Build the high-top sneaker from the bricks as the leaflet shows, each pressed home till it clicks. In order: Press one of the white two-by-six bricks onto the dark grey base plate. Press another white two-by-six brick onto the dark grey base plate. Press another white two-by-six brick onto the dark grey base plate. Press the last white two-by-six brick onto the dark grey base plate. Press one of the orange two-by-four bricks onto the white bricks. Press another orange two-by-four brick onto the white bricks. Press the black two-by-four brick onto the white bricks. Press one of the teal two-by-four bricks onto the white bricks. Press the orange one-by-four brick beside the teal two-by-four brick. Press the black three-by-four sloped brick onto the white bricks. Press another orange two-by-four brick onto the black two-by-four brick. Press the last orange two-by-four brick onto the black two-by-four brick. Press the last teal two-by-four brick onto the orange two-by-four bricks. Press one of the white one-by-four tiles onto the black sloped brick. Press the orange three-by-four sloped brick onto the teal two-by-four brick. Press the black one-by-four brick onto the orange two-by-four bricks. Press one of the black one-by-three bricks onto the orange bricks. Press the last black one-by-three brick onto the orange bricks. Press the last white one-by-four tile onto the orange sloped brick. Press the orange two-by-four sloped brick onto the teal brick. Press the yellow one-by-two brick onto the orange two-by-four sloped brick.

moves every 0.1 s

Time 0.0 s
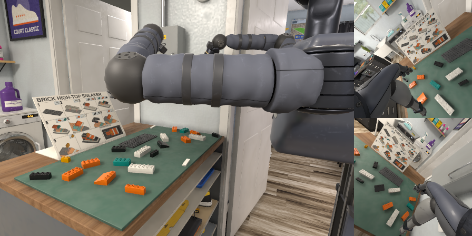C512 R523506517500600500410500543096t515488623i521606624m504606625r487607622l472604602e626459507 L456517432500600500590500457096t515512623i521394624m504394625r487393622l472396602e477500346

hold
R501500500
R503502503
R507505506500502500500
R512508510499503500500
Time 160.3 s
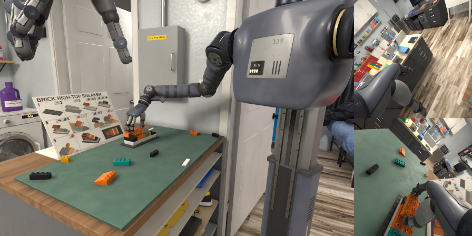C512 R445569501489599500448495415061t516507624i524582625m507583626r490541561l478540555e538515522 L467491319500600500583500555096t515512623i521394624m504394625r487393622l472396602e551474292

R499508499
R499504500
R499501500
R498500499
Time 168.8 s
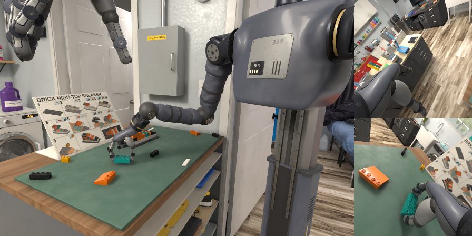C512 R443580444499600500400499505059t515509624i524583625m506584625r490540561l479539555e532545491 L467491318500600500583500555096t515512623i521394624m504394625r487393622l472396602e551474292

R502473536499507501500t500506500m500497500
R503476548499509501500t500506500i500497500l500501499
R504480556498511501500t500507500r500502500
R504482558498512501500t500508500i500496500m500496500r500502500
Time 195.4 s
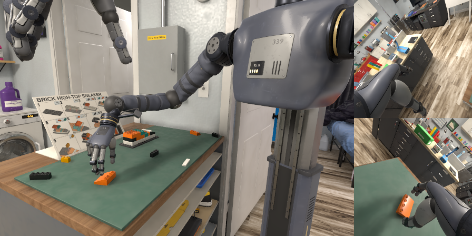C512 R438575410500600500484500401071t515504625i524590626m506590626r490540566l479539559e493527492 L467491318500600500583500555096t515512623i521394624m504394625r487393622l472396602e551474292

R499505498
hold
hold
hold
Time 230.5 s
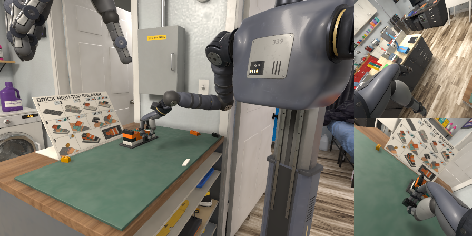C512 R461568482492600501412492548010t515534624i523560625m506559625r491540557l479540552e558529509 L467491319500600500583500555096t515512623i521394624m504394625r487393622l472396602e551474292

R472475538501502506500t501514495i499494498m500493497r499501499l500501499e491489512
R477481533501502506500t501513496e492492508
R481488526501502505500t501516494i499493498m499492496r499501499l500501499e494495506
R486496519t501517494m499491496r500502499
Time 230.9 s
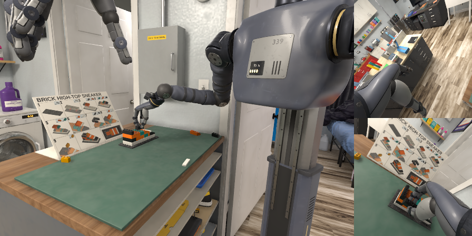C512 R451560497484599502415485550011t515534624i523560625m507559625r490541556l478541551e555526513 L467491319500600500583500555096t515512623i521394624m504394625r487393622l472396602e551474292

R491501512500501502500t501518494i499492498
R496504506t501518494i499491497
R499505501
hold
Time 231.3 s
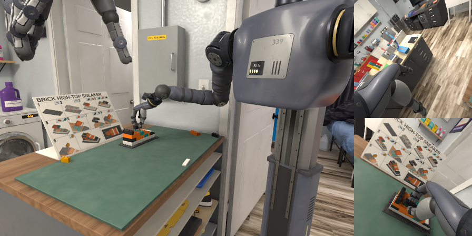C512 R448561500482598502415484551010t515534624i524560625m506559625r490543556l478541551e554526513 L467491319500600500583500555096t515512623i521394624m504394625r487393622l472396602e551474292

Rt501517494i499493497
hold
Rt501516495i499494498
R500501501501500500500
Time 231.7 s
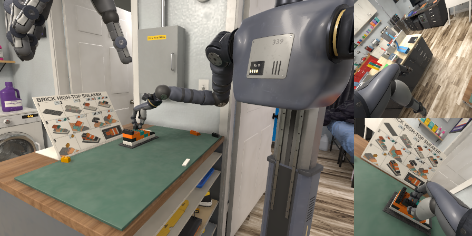C512 R448561500482598502415484551011t515534624i524560625m506559625r490543556l478541551e554526513 L467491319500600500583500555096t515512623i521394624m504394625r487393622l472396602e551474292

R498507501502500500500t502517494i498493498
R496512502502501499500
R496512501
R498509500501500500500t501516495
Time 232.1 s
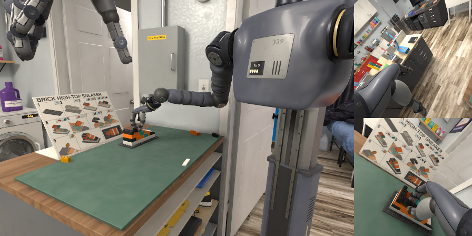C512 R447565501483598505416483551011t515534624i523560625m506559625r490543556l478541551e553528512 L467491319500600500583500555096t515512623i521394624m504394625r487393622l472396602e551474292

R499505500
R498502500
R498501500
R497501500500500499500t501519493i499491497m499490496
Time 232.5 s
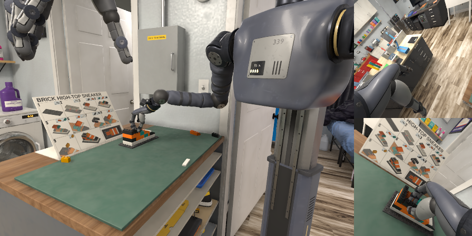C512 R446566500483598505416483551011t515534624i523560625m506559625r490543556l478541551e552528512 L467491318500600500583500555096t515512623i521394624m504394625r487393622l472396602e551474292

R496501500499500494500t503529487i498486495m499485493
R495501501499500489500t504532485i498485494m499484492
R496501501499500488500m499483491
R497502500499500490500t504531486
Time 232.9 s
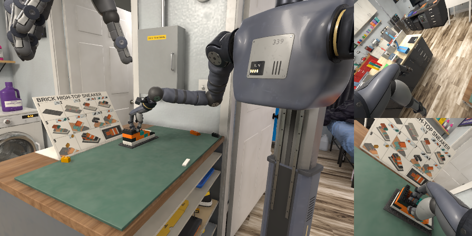C512 R445567501496600504414494551009t514535624i523559625m506559625r490543556l478541551e545526515 L467491319500600500583500555096t515512623i521394624m504394625r487393622l472396602e551474292

R499506500499500494500t504530486e490495504
R500509500t504529487i498486495m500484492
R500510500
R500509500t504528488i498487495m499486493
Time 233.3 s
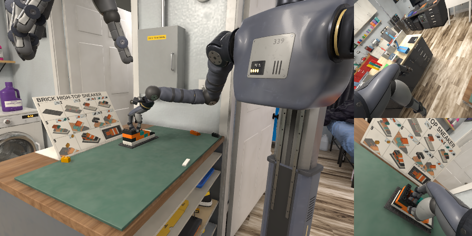C512 R445568501500600503414499551009t515534624i524559625m508559625r490543556l478541551e542525516 L468491318500600500583500555096t515512623i521394624m504394625r487393622l472396602e551474292

R500506500t503527488i498488495
R500502500t502520493i498491497m498489496
R500501500t501507498i499497499m501496498
Rt500499500i500501500m501500500
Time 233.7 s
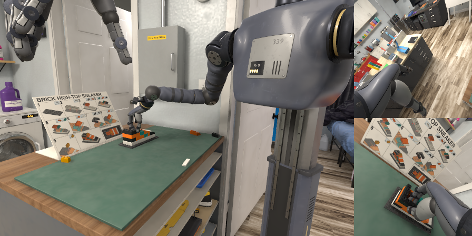C512 R445567501501600503414499551010t514534624i523559625m506559625r490543556l478541551e542525516 L467491318500600500583500555096t515512623i521394624m504394625r487393622l472396602e551474292

R501501500t501498500i501502500m501502500
R500499499t500497500i501503500m501503500
R500494499
R500488500i500502500
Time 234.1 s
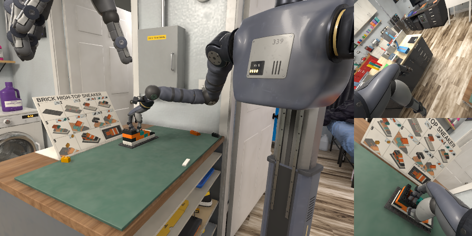C512 R445567500501600503414500551017t515531624i524562625m508562625r490543556l478541551e541524516 L467491319500600500583500555096t515512623i521394624m504394625r487393622l472396602e551474292

R501486500499500501500i499501500m500502500r500499502l500499501
R501487500498500501500t500504500i499497500m498496500r500497510l501498509
R501492500498500501500
Rt500504500m499495500
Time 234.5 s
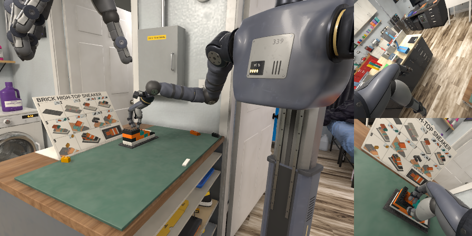C512 R445561500500600501414499551013t515533624i524561625m506560625r490540564l479539558e542524516 L467491319500600500583500555096t515512623i521394624m504394625r487393622l472396602e551474292

Rt500504500i500496500m500495500l500500502
R500500500t500504500m500495500
R501499500t500504500i500496500m500495500
Rt500504500i500496500m500495500
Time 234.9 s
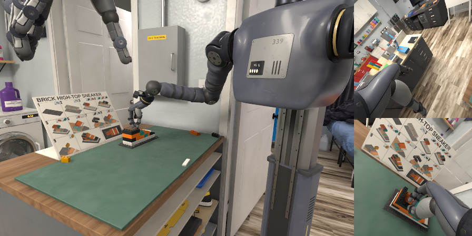C512 R445561500500600500414499551003t515537624i524557625m506554625r490540566l479539560e542524516 L467491319500600500583500555096t515512623i521394624m504394625r487393622l472396602e551474292

Rt500504500i500496500m500496500
Rt500504500i500496500
R500502500t500504500i500496500
R501505500t501510496i499495498m499494497r500500499l500500499
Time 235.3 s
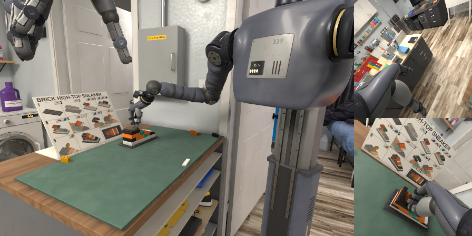C512 R445562501500600501414499551000t515541625i524552625m506551626r490540566l479539560e542524516 L467491319500600500583500555096t515512623i521394624m504394625r487393622l472396602e551474292

R501509500t503525488i497488495m499487493r500500497l500500497
R500513500t504530484i496486493m498485491l501500497e501501500
R501513500t503520491i498491496m500491495r500500497l501501497
R503516500t502510496i499496498m502496498r500500497l501501497
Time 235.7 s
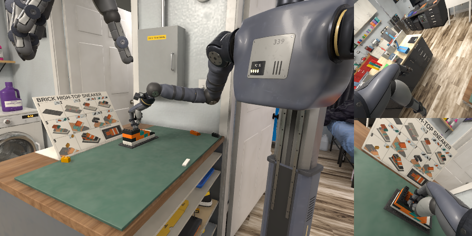C512 R445563500498600501414498551000t514546623i522550624m505547623r490540563l479539557e543524516 L468491318500600500583500555096t515512623i521394624m504394625r487393622l472396602e551474292

R503517500t502509497i500496499m501498499
Rt502507498i499497500m502497499r500501497l500500498
R503516499i499498499m500499499r500501499l500500499
R503514499i499498499l500501500
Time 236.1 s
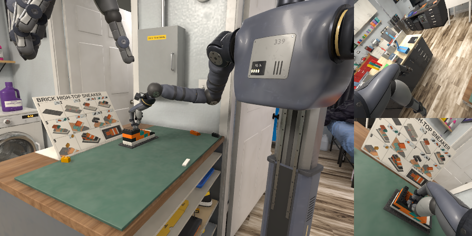C512 R445563500496600501414497551000t516543624i523550624m506547624r490540560l479540554e544524516 L468491318500600500583500555096t515512623i521394624m504394625r487393622l472396602e551474292

R502507500t500505498i500500499m500501500r500500501l500500502
R501499500t500498500i500503501m500505501r500500502l500500503
R500493501t499485501i501512501m501516501l500500503
R499487501t499476501i501519501m500520501r500500502l500500502
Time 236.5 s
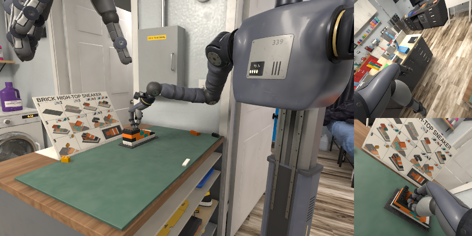C512 R445562500499600500414499551000t516542623i523555625m506553625r490541561l479540556e543524516 L467491319500600500583500555096t515512623i521394624m504394625r487393622l472396602e551474292

R500485500t499478501i500518500m500521501r500500502l500500502
R501487499i500512500
R500493500r500500502
R500498500r500500502l500499501
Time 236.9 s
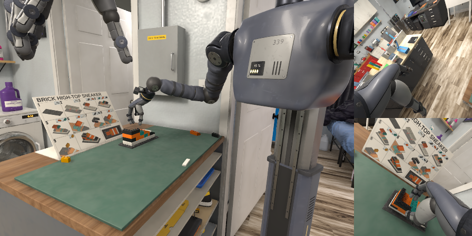C512 R446557500499600501414499551037t515521624i524573625m506573626r490541564l478540558e542523517 L467491318500600500583500555096t515512623i521394624m504394625r487393622l472396602e551474292

hold
Rr500500502
R502500500500501500500t500506500i500496500m500495500
R509500503500504500500i500495500
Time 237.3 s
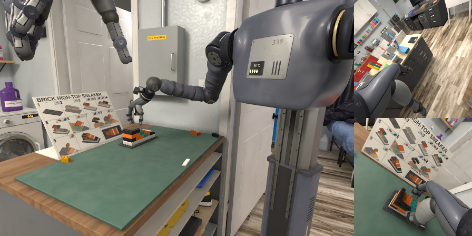C512 R446557500500600500414499551037t515521624i524573625m506573626r490540566l478539559e542523517 L467491319500600500583500555096t515512623i521394624m504394625r487393622l472396602e551474292

R518501507500509500500i500495500m500494500
R532503513500516500500m500498500e526504494
R544504518500522500500t501509498i499495499m500495498r500500499l501500500e536505491
R552505520500525500500t500502500i500497500m500498500r499500500e542507486
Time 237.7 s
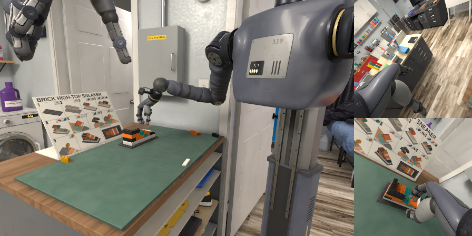C512 R459558506499600500428499569025t515527624i524567625m506567625r490540566l478539559e553525514 L467491319500600500583500555096t515512623i521394624m504394625r487393622l472396602e551474292

R556505521500527499500t501508498i499495499m500495498r500500499e544508482
R557506522500528499500t499498501i500500501m500500501r500500501e543506479
R557507522500528499500i500501500e542504477
R557508522500528499500e541502475
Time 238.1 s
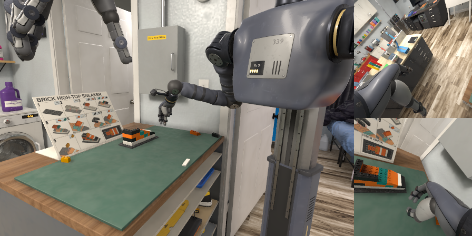C512 R483561515500600500462500592020t515530624i523565625m506565625r490540566l479539559e572528505 L467491319500600500583500555096t515512623i521394624m504394625r487393622l472396602e551474292

R557508523500528499500e538500473
R556509523501528500500t500499500e535499472
R556510522501528500500e532499471
R556511521500528499500e528497472
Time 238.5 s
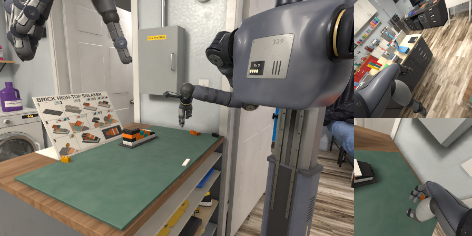C512 R508565524500600500503500600022t515528624i523566625m506565625r490540567l479539559e588527492 L467491319500600500583500555096t515512623i521394624m504394625r487393622l472396602e551474292

R556511521500527499500e528484485
R555512522500527499500e528469501
R555513523500527500500e526461509
R554513522500527500500e522462508
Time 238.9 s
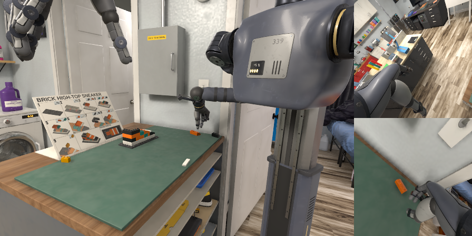C512 R533570533500600500543500590022t515528624i523566625m506565625r490540567l479539559e600516490 L467491318500600500583500555096t515512623i521394624m504394625r487393622l472396602e551474292

R551512520500525500500e516474501
R544510517500522500500e511489493
R535508513500518500500e507497492
R525505509500512499500
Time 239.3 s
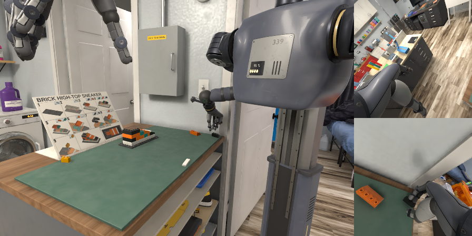C512 R552574541500600500571500571022t515528624i523566625m506565625r490540567l479539559e606509488 L467491318500600500583500555096t515512623i521394624m504394625r487393622l472396602e551474292

R516504507500508499500
R508505504
R503505501
R500503499500500500500e500498502
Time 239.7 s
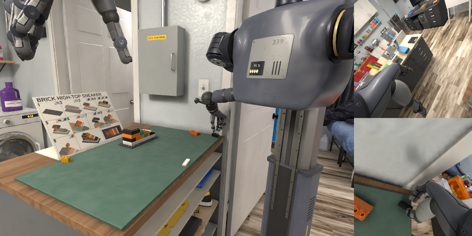C512 R557576542500600500576500565022t515528624i523566625m506565625r490540567l479539559e606509487 L467491319500600500583500555096t515512623i521394624m504394625r487393622l472396602e551474292

hold
hold
hold
R499508501
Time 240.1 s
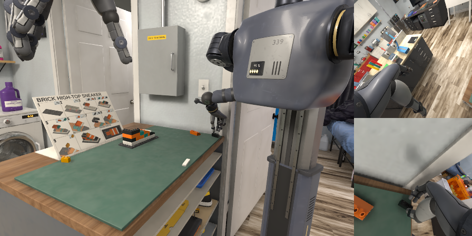C512 R557577542500600500576500565022t515528624i523566625m506565625r490540567l479539559e606509487 L467491319500600500583500555096t515512623i521394624m504394625r487393622l472396602e551474292

R499515502e496501505
R499515501e496499507
R500512501t500504500i500497500m500496500e497499505
R500507500t500505500i500496500m500495500
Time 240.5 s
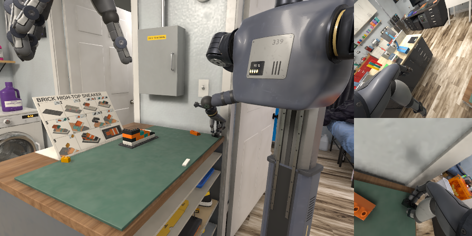C512 R557583543500600500576500565021t515529624i523565625m506564625r490540567l479539559e605509489 L467491319500600500583500555096t515512623i521394624m504394625r487393622l472396602e551474292

R500503500t500505500i500496500m500495500
Rt500504500i500496500
Rt501505499i500498500m500497499r500500499
Rt502516494i499494498m500492496r500500497l500500498
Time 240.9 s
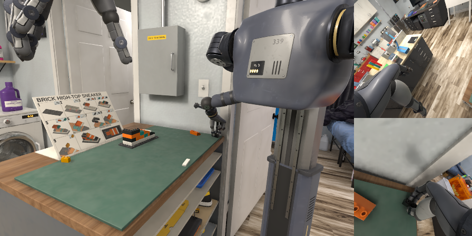C512 R557583543500600500576500565013t515533625i524561625m506561626r490540566l479539559e605509489 L467491318500600500583500555096t515512623i521394624m504394625r487393622l472396602e551474292

R500500500t503525490i498490496m499488494
Rt502520492i498491496m499490495r500500497l501500497
R500499499500499500500t501519493i499490496m499489495r500500497
R496492498500497500500r500500497l501501498
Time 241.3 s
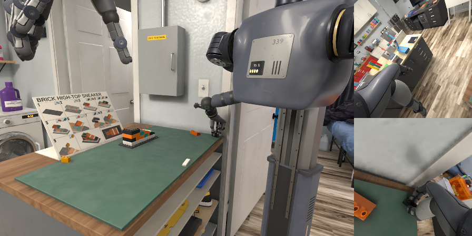C512 R557583543500600500575500566010t516535624i523561625m505560625r490540563l479539556e605509489 L467491319500600500583500555096t515512623i521394624m504394625r487393622l472396602e551474292

R489484497500495499500t501520492i499489496r500500497l500500498e500499501
R477478493501490499500t501520493i498490497m500489495r500500497l500500498e497502503
R464476489502484500500e494502507
R453480486502479500500t501519493r500501497l500501498e489507511
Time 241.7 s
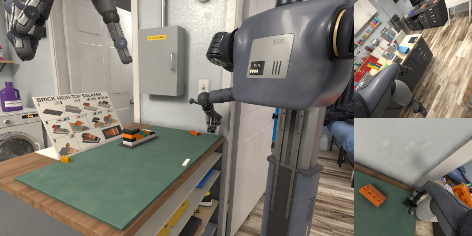C512 R547575540501600502564498577010t515535624i523561625m506560625r491540560l479540554e604509491 L467491319500600500583500555096t515512623i521394624m504394625r487393622l472396602e551474292

R446488482502476500500e482523504
R443491482502475500500t501517494i499491497m500490496l500501498e478527504
R444491482502475500500t501516494m500491496r499501498
R444492482502474500500i500492497l500501499
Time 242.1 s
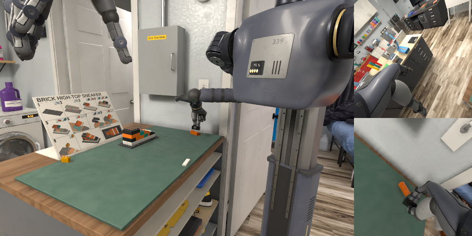C512 R523570533500600505532495595010t515535624i523561625m506560625r490541557l479541552e595517495 L467491318500600500583500555096t515512623i521394624m504394625r487393622l472396602e551474292

R444492482502474501500t500515495r499501499e473503526
R444491483502474501500t500514495i499493498r500502499e470502526
R444491482502475501500t500515495e470514513
R444491482502475502500e470525500
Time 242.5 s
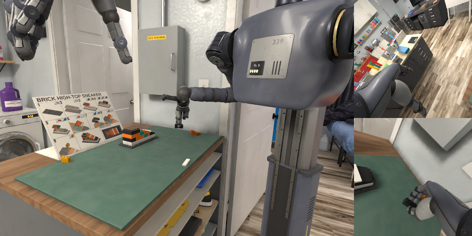C512 R498566525497600508494492599011t515534624i523561625m506560625r490543556l478542551e582521505 L467491319500600500583500555096t515512623i521394624m504394625r487393622l472396602e551474292

R444492482502474502500e469518505
R445491482502474502500e467504516
R445491483501475502500e465496520
R445491484501475503500t501514496m500492497e465493520
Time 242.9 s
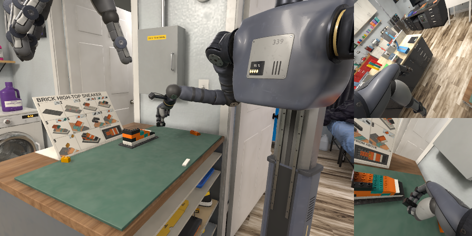C512 R473562518492599509457489589011t515535624i523561625m506560625r490543556l478542551e567525510 L467491318500600500583500555096t515512623i521394624m504394625r487393622l472396602e551474292

R444491483501475503500e464492518
R446493483500475503500e464491516
R449495484500476502500t500513496i499494498e466490514
R457499486500480502500t500512496i500495498m499493497e471492510
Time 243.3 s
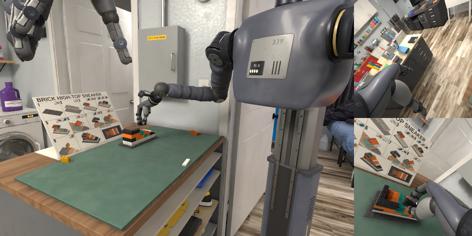C512 R449559511486599506427486567011t515534624i523560625m507560625r490543556l478542551e551521518 L467491319500600500583500555096t515512623i521394624m504394625r487393622l472396602e551474292

R465502489500484502500t500511496e477493507
R476505493500489502500t500510497i500496499e484495504
R484505496499493502500
R493505498499496501500t501513496i499495499
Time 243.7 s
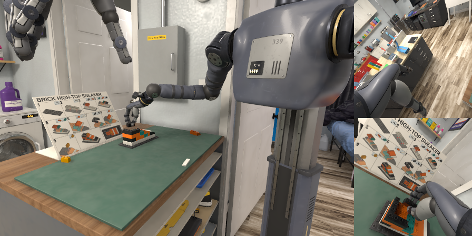C512 R437561507483599503416484553011t515534624i524561625m506560625r490543556l478542551e542518520 L467491319500600500583500555096t515512623i521394624m504394625r487393622l472396602e551474292

R499505499
Ri499495498
Rt501512496
R500500500
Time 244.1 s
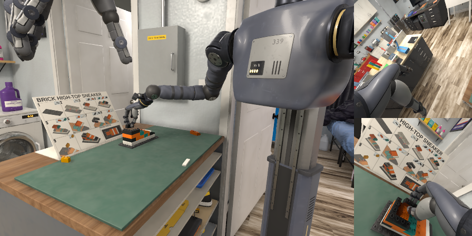C512 R436562507483599502416484552011t515534624i524560625m506560625r490543556l478542551e542519520 L467491319500600500583500555096t515512623i521394624m504394625r487393622l472396602e551474292

hold
R500501500t501513496m500492497
R500506499502499501500i499494498
R501511498503498501500t501514495
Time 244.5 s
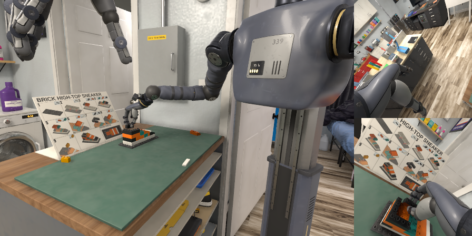C512 R436563507482598503416483551011t515534624i524560625m507560625r490543556l478542551e543519519 L467491319500600500583500555096t515512623i521394624m504394625r487393622l472396602e551474292

R501511499
R499508499
hold
R498501500
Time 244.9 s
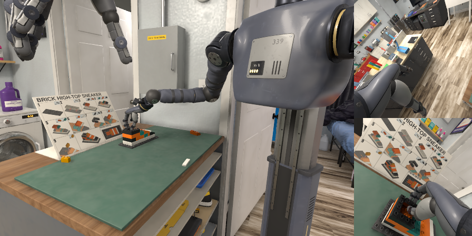C512 R436567507482598505415482550011t515534624i524560625m507560625r490543556l478542551e543521518 L467491319500600500583500555096t515512623i521394624m504394625r487393622l472396602e551474292

R498500500
R497501499t501517494i499492497m499490495
R496501499499499494500t503527488i498487495m499485492r500500501
R495501500498499489500t504532485i497485494m498483491
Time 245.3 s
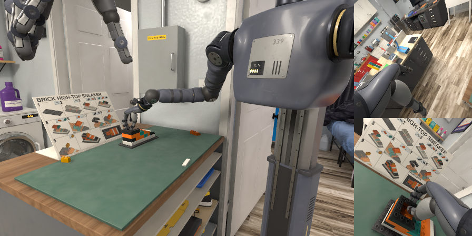C512 R435567506485599504414485549010t515534624i524560625m507559625r490543556l478542551e540520519 L467491319500600500583500555096t515512623i521394624m504394625r487393622l472396602e551474292

R496501501498499488500t504533484i497485494m498483491
R497501501499500490500r500500499
R499505501i498484494m501483491
R500509501500500498500
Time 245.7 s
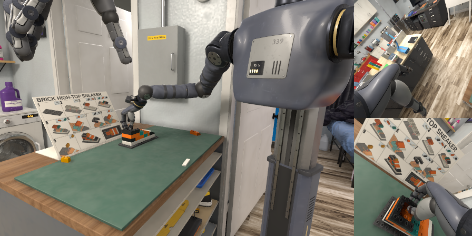C512 R434567506499600502413498549009t515535624i523560625m503559625r490543556l478542551e533516521 L467491318500600500583500555096t515512623i521394624m504394625r487393622l472396602e551474292

R501510501e499499500
R501509501t504531486m501484492
R501506501
R501502501t502523491i499488496m501488495
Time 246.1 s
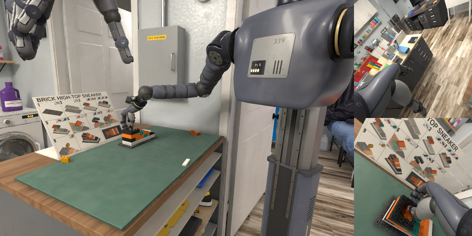C512 R434568506499600502413498549009t515535624i523560625m504559625r490543556l478542551e532515521 L468491318500600500583500555096t515512623i521394624m504394625r487393622l472396602e551474292

R501501501t500508498i500496499m500496499
R501501500t500499500i500501500m499501500
R501500500t500499500i499503500m499502500
R501499500t500498500i499503500m499503500
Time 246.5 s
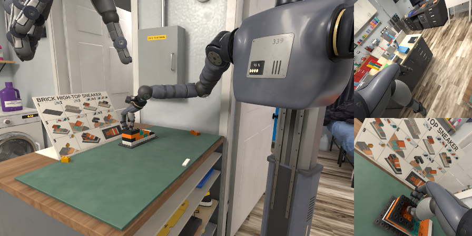C512 R434568506500600502413499549013t515533624i523562625m504561625r490543556l478542551e532515521 L467491318500600500583500555096t515512623i521394624m504394625r487393622l472396602e551474292

R500494500
R500488500t499499499i500501500m500501499
R500486500499501500500i500498500
R500487500498503500500t500498500i501499500m501500500r500498502l500499501
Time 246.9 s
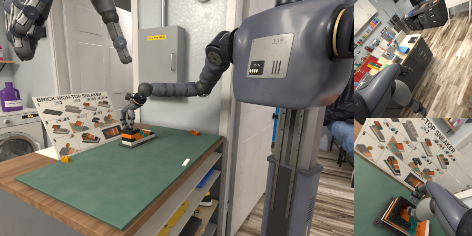C512 R434564507500600501413499550016t515532623i523564625m504563625r490543556l478542551e532514522 L467491319500600500583500555096t515512623i521394624m504394625r487393622l472396602e551474292

R501492500m502501500r500499504l501497503
Ri501501500r500497505l500498505
R500500500r500499506l500499503
Rt500503500i500497500m501497500r500499507l500500506
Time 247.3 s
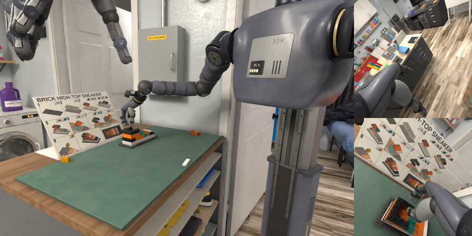C512 R434562507500600500414500551018t515530624i524563625m506563625r490540561l478539555e532514522 L467491319500600500583500555096t515512623i521394624m504394625r487393622l472396602e551474292

Ri500496500
Rt500504500m501496500
Ri500496500m500496500
Rt500503500i500496500m500496500
